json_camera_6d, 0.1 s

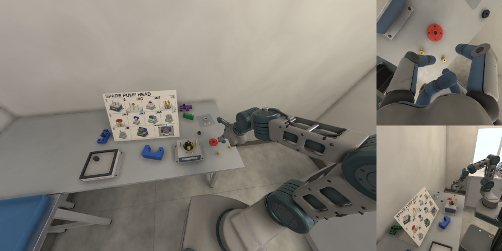R 222 83 685, 1 41 91, 99 -11 3, 29, tips 0 -24 157, 62 0 158, 0 24 158, 24 0 98. Base. Head 12 49. Camera 1544, 0 -66 -75
{"arm": {"position": [0.222, 0.083, 0.685], "rotation": [-0.111, -0.906, 0.408, 0.994, -0.107, 0.034], "gripper": 0.029, "thumb": [0.000, -0.024, 0.157], "index": [0.062, 0.000, 0.158], "middle": [0.000, 0.024, 0.158], "ring": [0.024, 0.000, 0.098]}, "base": [0.000, 0.000, 0.000], "head": [0.202, 0.851]}

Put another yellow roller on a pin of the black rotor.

{"arm": {"position": [0.246, 0.085, 0.688], "rotation": [0.105, -0.896, 0.432, 0.993, 0.073, -0.089], "gripper": 0.029, "thumb": [0.000, -0.025, 0.157], "index": [0.062, 0.000, 0.158], "middle": [0.000, 0.023, 0.158], "ring": [0.023, 0.000, 0.099]}, "base": [0.000, 0.000, 0.000], "head": [0.201, 0.850]}
